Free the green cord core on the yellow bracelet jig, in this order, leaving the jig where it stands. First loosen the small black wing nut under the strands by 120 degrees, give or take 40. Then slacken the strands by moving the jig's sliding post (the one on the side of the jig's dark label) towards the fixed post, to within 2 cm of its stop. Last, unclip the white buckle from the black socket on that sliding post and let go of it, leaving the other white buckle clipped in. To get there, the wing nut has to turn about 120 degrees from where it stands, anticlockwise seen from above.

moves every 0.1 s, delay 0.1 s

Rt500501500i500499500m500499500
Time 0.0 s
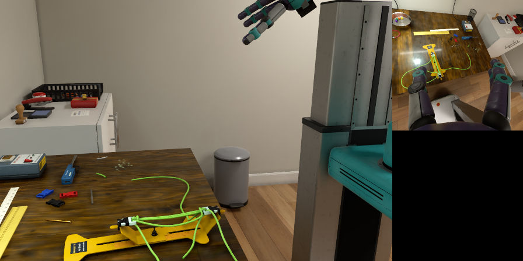C515 R523496423423559525508470595106t500437622i510562623m490562623e628454429

R496503499499500499500t500509500i500491500m500491500
R490508497498501497500t500512500i500488500m500488500
R484514495497501495500t500511500i500489500m500489500
R479519493496501493500t500509499i500490499m500490499
R474526492495502492500t500507499i500490499m500490499
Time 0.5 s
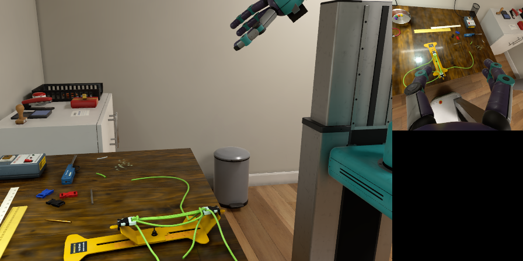C515 R519499422426563524508472596090t500447623i510551624m490551624e623453427

R469533491495502491500t500506500i500489500m500489500
R466541490494502489500t500506500i500488500m500488500
R465548489493503487500t500506500i500488500m500488500
R464554489492503486500t500507500i500490500m500490500
R464559489492503486500t500508500i500495500m500495500
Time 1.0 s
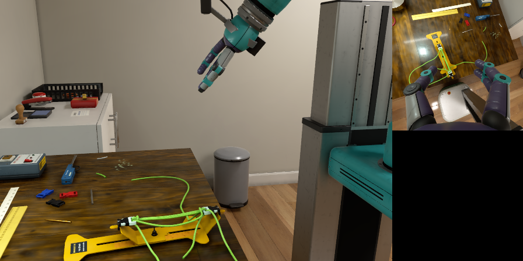C515 R502521417443580520508482598062t500458622i510534623m490534623e598454420

R466562490492504485500t500509500i500497500m500497500
R469563491492504485500t500509500
R473561492492504485500t500501500i500495500m500495500
R477556493493504485500t500510498i500489498m500489498
R481550495493504486500t500504500i500497500m500497500
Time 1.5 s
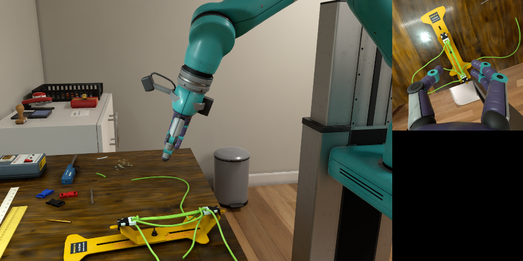C515 R486554412469595511512493599048t500467622i510529623m490529623e565471416

R485543496494504487500t500502500i500502500m500502500
R490535497495503489500i500506501m500506501
R493528498496503490500
R495521499496503492500
R496515500497502493500
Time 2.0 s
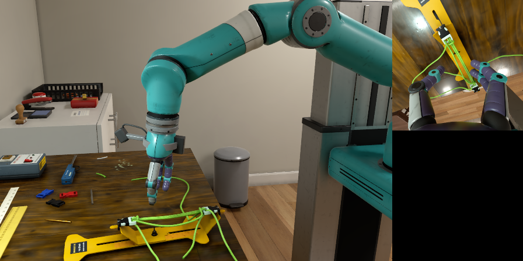C515 R480574410492600503517498598045t500470622i510529623m490529623e548494416

R498510500498501495500
R500507500499501497500
R500504500499501498500
hold
hold
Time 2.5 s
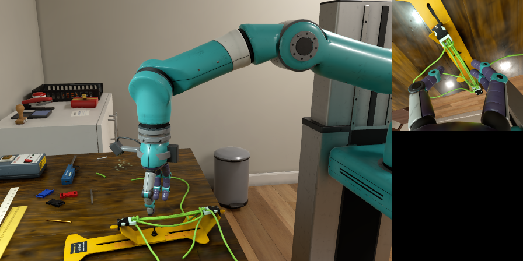C515 R479578410499600500520500598045t500470622i510530623m490530623e543504417

hold
R500506499
R500512499
R500518499500501500500
R500521499500503500500
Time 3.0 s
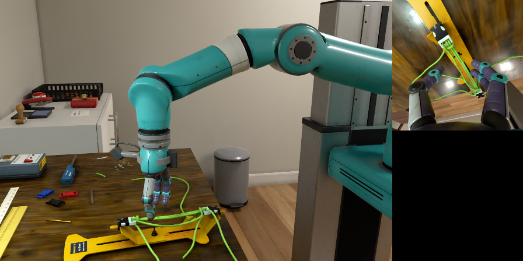C515 R479581409499600500520500598046t500470622i510530623m490530623e543506416

R500521499500509500500
R499518499500515500500
R500514500500518500500
R500511500500519500500
R500507499500517500500
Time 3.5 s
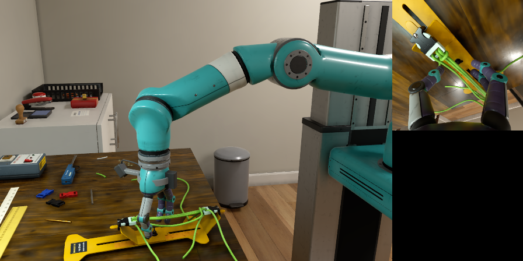C515 R479591409500600500541500591046t500470622i510530623m490530623e541512416

R499504499500513501500
R500502500500507501500
R500500500
hold
hold
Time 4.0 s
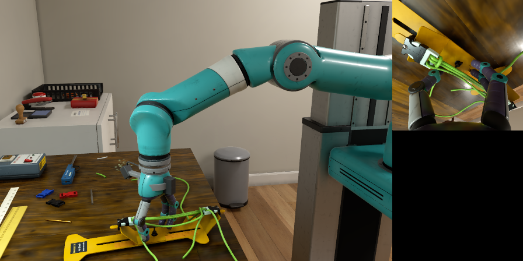C515 R479592409499600500555501583046t500470622i510530623m490530623e541513416

hold
Rt500508500i500492500m500492500
Rt500512500i500488500m500488500
Rt500512500i500488500m500488500
Rt500512500i500488500m500488500
Rt500505499i500496499m500496499
Rt500514494i500489496m500489496
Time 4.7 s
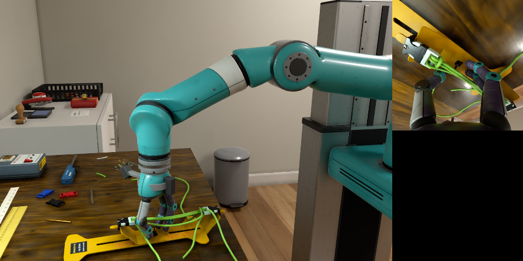C515 R479592409499600500555501584022t500482622i510518623m490518623e541513416

Rt500523488i500482492m500482492
Rt500523488i500480492m500481492
Rt500517491i500484494m500487495
Rt500508497
R500500500500496500500t500507497i500490496m500494498
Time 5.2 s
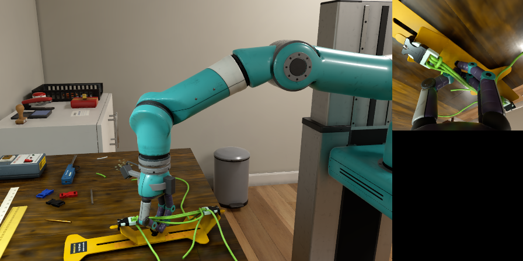C515 R479592409499600500555500584000t500499615i510507620m490504618e541513416

R500501500500489500500t500505499i500492497m500495499
R500501501500480499500t500502500i500494499m500497500
R501501501500469499500t500499502i500498501m500499501
R501502502500459500500t500497502i500499501m500501501
R500502502500452500500t500496503i500500501m500502502
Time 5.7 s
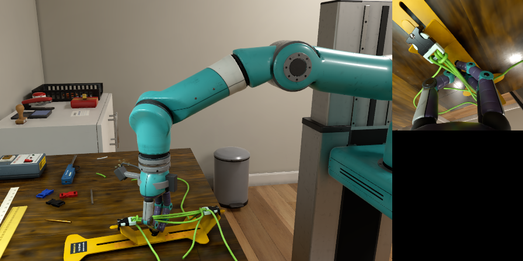C515 R479592409499600500536500593000t500499617i510505620m490504620e541513416

R500502502501449500500t500496503i500501501
R499503502501448500500t500495503m500502501
R499503501500449500500m500502501
R499503501500452500500t500495503i500501501
R499503501501458500500
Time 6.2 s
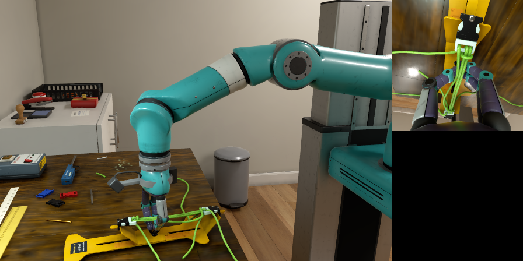C515 R479591410499600500444499583000t500497619i510507622m490506622e541512417

R499503501501465499500
R500504501500476499500
R500504501500488500500
Rt500496503
hold
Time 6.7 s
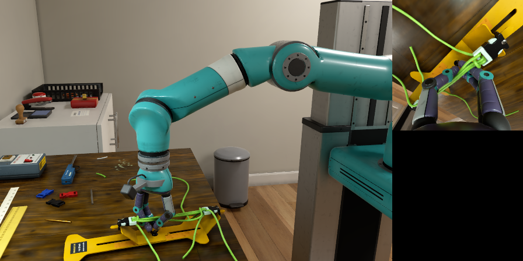C515 R479591411499600500410499544000t500496619i510508623m490507622e541513417

hold
Rt500495503i500501500m500502501
R500504500t500490503i500506500m500506501
Rt500484503i500511500m500512501
Rt500482502i500512500m500513500
Rt500486501i500511500
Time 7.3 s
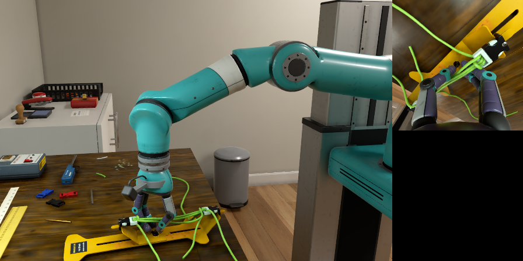C515 R479592411499600500410499543013t500486622i510514623m490514623e541513417

Rt500494500i500506500
hold
R500500500
R500499500500502500500
R500499500500507500500
R500497500500514500500
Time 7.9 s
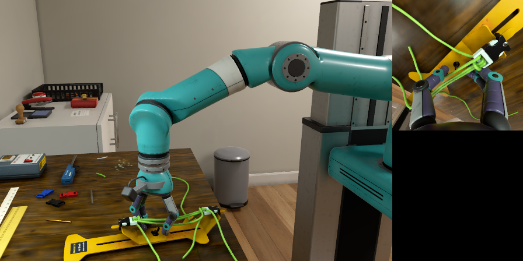C515 R479592411499600500410499544030t500477623i510522623m490521623e541513417

R501494499500521500500
R501490499499526500500
R501484499499529500500
R498480498499527501500
R491478495498519504500
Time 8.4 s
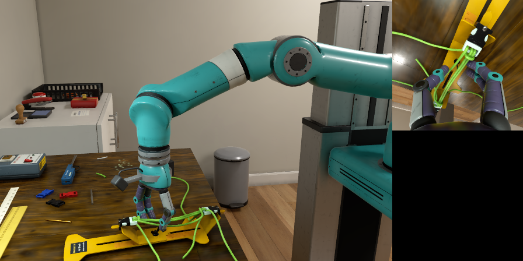C515 R479589410499600500429499571030t500477623i510522623m490521623e542510417

R482481492497511509500
R473487490495504515500
R468494489494501518500
R466500490494500519500
R469507491495499518500
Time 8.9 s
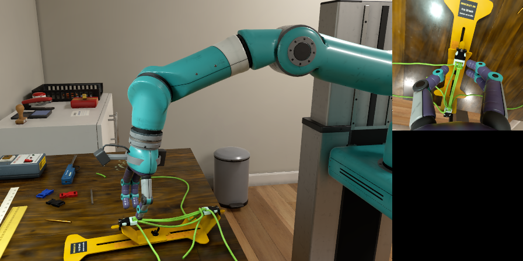C515 R468579406480598494450495586030t500477623i510522623m490521623e543506417

R477513493496499515500
R486517496497500510500
R494518498
R498515500
R499508500
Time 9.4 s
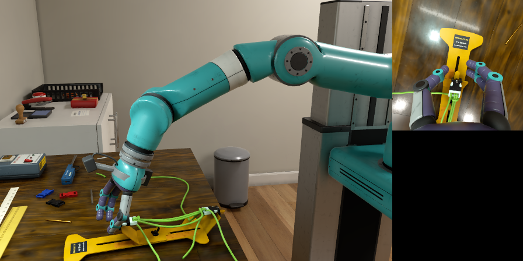C515 R458586403460591488451490587030t500477623i510522623m490521623e542511417

R500503500
hold
hold
R502502500
R504503501
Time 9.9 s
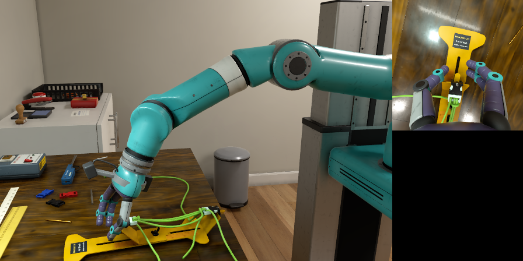C515 R457588403460591488451490587030t500477623i510522623m490521623e541512417

R508502503
R512501504
R516500505
R520500506
R522500507
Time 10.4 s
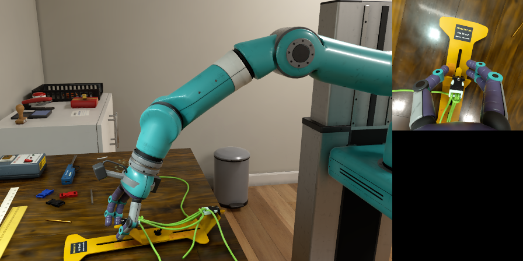C515 R462589405459591488451490587030t500477623i510522623m490521623e543506417

R522500507t500501499
R519500506
R514500504
R507500502
R502500501
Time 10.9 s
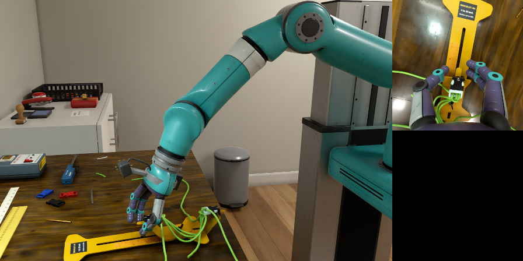C515 R472589407459590488451490587029t500478622i510522623m490521623e546496419

hold
hold
R498496499t500495501i500504500m500505500
R495492499t500494501i500505500
R496488499500504497500i500504500
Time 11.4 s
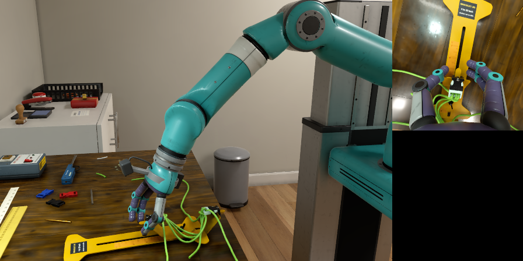C515 R472588408460591488451490587032t500476622i510523623m490523623e547496419

R499485500500509494500t500498500
R503485501499517488500
R506487503499524483500
R508493503499529481500
R509498502500529480500
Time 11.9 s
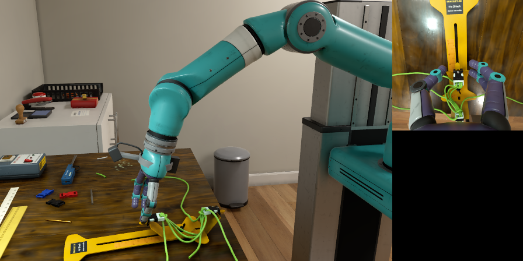C515 R473581409476597496476498597039t500473622i510526623m490526623e546496417

R509501501500524483500
R507502501499517488500
R505502500499509493500
R502502500500504497500
hold
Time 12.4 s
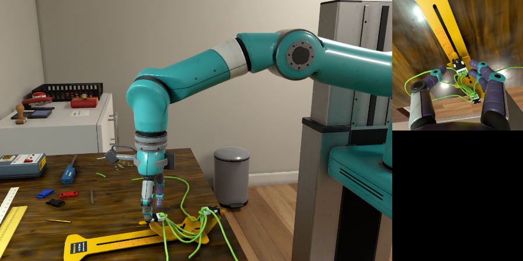C515 R477582409497600499509501600039t500473622i510526623m490526623e542508417

R500500500
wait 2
R500505500t500504500i500496500m500496500
R500509500t500504499i500497499m500497499
R500509500t500513497i500490498m500491498
R499505500t500503500i500498500m500498500
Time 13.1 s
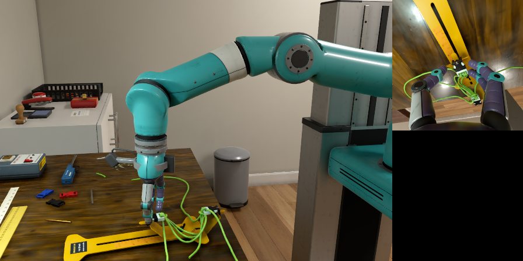C515 R477584409498600499509501600034t500475622i510524623m490524623e542510416

Rt500504499i500497500m500496500
R500501499t500496501i500502501m500499501
hold
Rt500497501m500498500
Rm500497500
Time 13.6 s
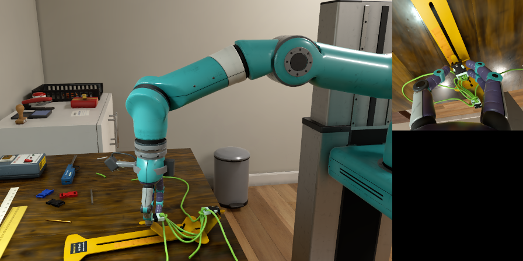C515 R477585409498600500509501600028t500480621i510521623m490524623e542511416

R500500500
Rt500505500i500495500m500499500
Rt500505500
Rt500505500i500495500
Rt500505500i500495500
Rt500505500i500495500
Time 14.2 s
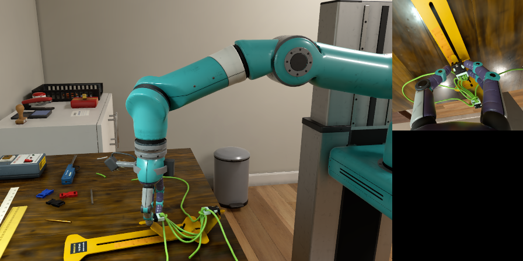C515 R477585409497600499509501600024t500482622i510517623m490524624e542511416

Rt500505500i500495500
Rt500501500i500499500m500498500
Rt500509496i500493497m500490497
Rt500518491i500485494m500483495
Rt500525486i500480491m500478492
R500501500t500523487
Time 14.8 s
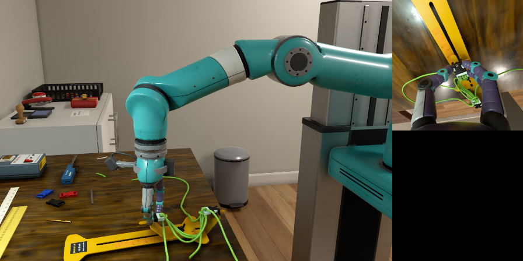C515 R477585409498600499509501600018t500486622i510514623m490523623e542511416

Rt500518490i500485493m500481493
Rt500516491
hold
hold
hold
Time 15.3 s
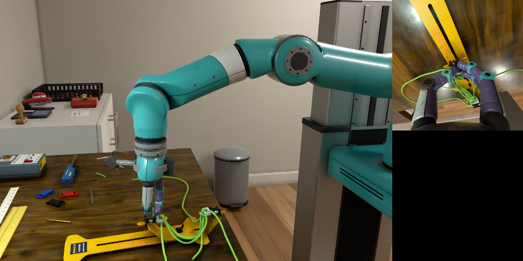C515 R477584410497600500509500600001t500494619i510506620m490514621e542510416

hold
hold
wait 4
R501502499t500513493i500490496m500488497
R501500499t500501499i500500499m500496500
R500499497499500501500t500487503i500512502m500505502
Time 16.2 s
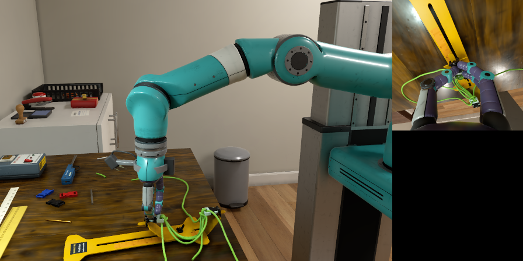C515 R477584410497600500509500600001t500495619i510506621m490514621e542510416

R499499496t500482503i500516502m500508502
R499500497499500501500t500481504i500516503m500509502
R499501499t500489501m500507501
R499502500i500504501m500505501
R499503500t500499500m500501500
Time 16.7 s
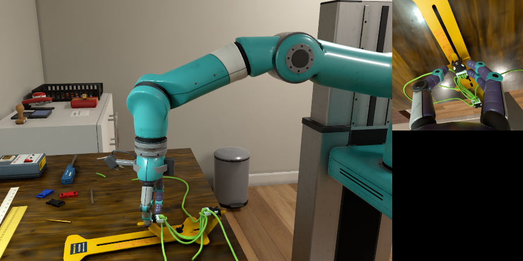C515 R477584408496600499509502600032t500476622i510522623m490524623e542509416

R499504500m500499500
R500504500
hold
hold
hold
hold
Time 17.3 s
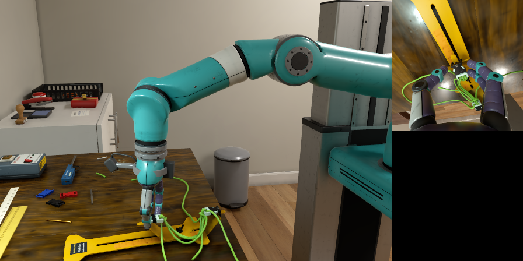C515 R477586408496600499509502600033t500476622i510523623m490524623e542510416

R500501500t500505500i500495500m500494500
hold
Rt500505500i500494500m500499500
Rt500501500i500494500
Ri500494499
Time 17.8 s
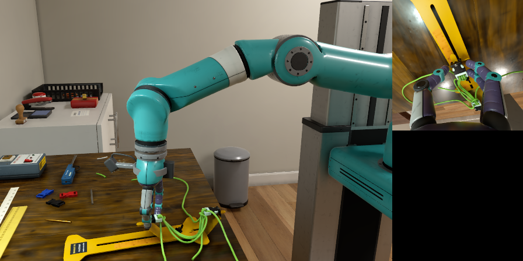C515 R477586409496600499509502600029t500478623i510521624m490522624e542510416

Ri500493499
Ri500493499
hold
Ri500494499
Ri500494499
Rt500502499i500499499m500498499
Rt500512496i500492497m500491497
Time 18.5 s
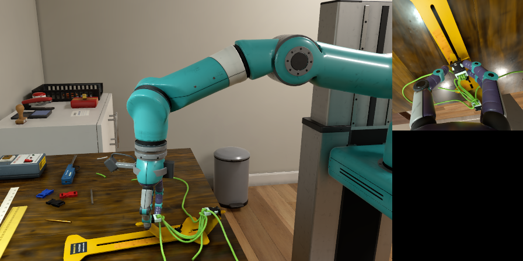C515 R477585409496600499509502600027t500477623i510515624m490523624e542510416

Rt500521492i500485494m500483495
Rt500528487i500479491m500478492
Rt500522489i500482492m500480493
R500501499t500519490i500485493m500479492
Rt500519491
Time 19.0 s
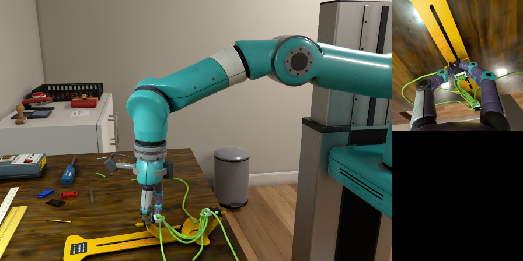C515 R477586409496600499509502600013t500487619i510509621m490520622e542510416

hold
Ri500485493
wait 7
R503501500
R505501501
R506501501
R505501501
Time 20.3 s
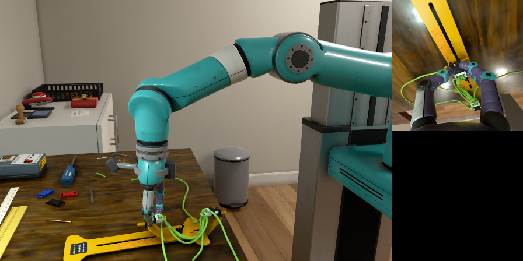C515 R478586409496600499509501600013t500487620i510509621m490520622e542509416

hold
hold
hold
Rt500510496i500492497m500489497
Rt500499500i500499500m500499500
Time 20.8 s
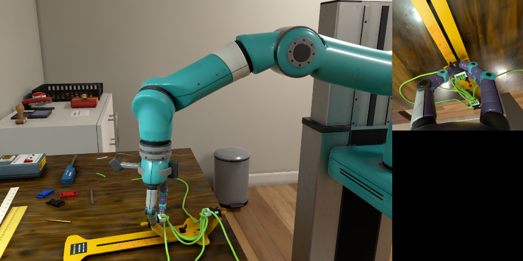C515 R479586409496600499509502600013t500487620i510509621m490520622e543507417

Rt500499500i500501500m500501500
Rt500498500i500503500m500503500
Rt500498500i500503500m500503500
Rt500498500i500503500m500503500
Rt500498500
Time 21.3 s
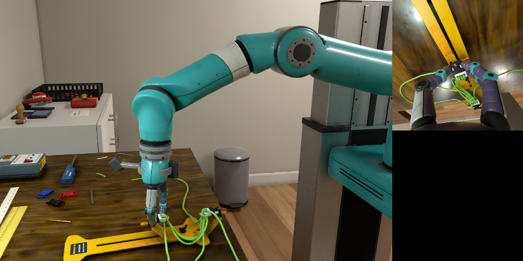C515 R479586409496600499509502600020t500483620i510513622m490523623e543507416

Rt500498500i500502500m500500499
Rm500497500
hold
R500501500m500497500
hold
R499501499501500499500t500498500i500499500
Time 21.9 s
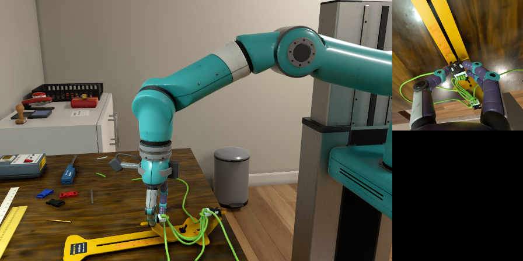C515 R479586409496600499509502600022t500482620i510515622m490522623e543507417

R496500498501500497500
R496500497501501497500m500498500
R498500498t500500501
Rm500497500
Rm500496499
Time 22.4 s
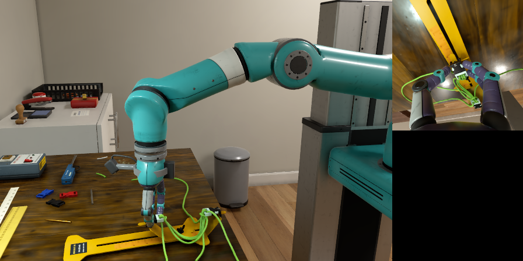C515 R478586408499600500510500599023t500481620i510515622m490523623e541512416

Rt500501500
Rt500495501i500508501m500499499
Rt500493501i500511501m500500499
Rt500491502i500511501m500501499
Rt500490502i500506501
Rt500496501
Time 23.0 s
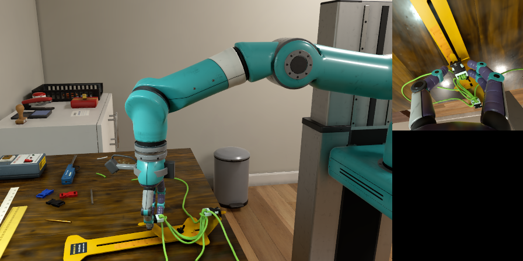C515 R478586408499600500510500599035t500475622i510524623m490524623e541512416

hold
Rt500502500m500500501
hold
Rm500500501
hold
R499500500
R498500499499500502500
R497500498499500503500
hold
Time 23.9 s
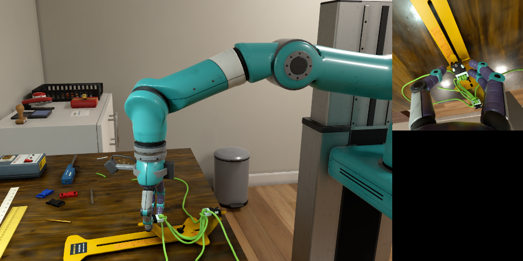C515 R478586408499600500510500599037t500473622i510526623m490525623e542511416

hold
hold
R500500501
R499500502
R498500501500500501500
hold
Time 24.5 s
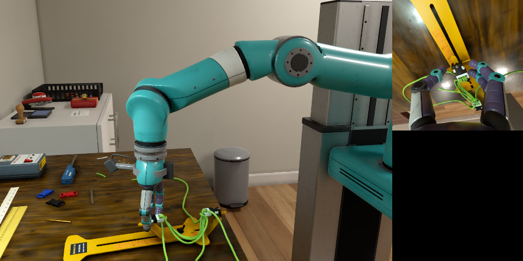C515 R477586408496600499510501599037t500474622i510526623m490525623e542511416

hold
hold
R500501500500500499500t500505500i500494500m500494500
R501501500
Rt500505500
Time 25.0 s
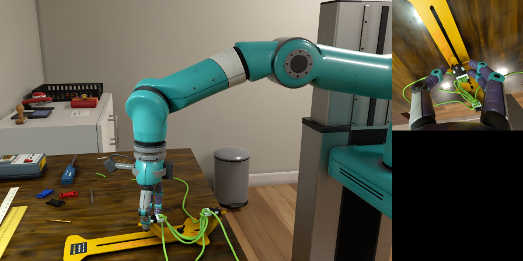C515 R476586408496600499510501599034t500475622i510524624m490523624e542511416

R501500500t500505500i500499500m500499500
Rt500505500
Rt500505500
Rt500506499
Rt500506499
Rt500506499
Rt500505498i500495498m500495498
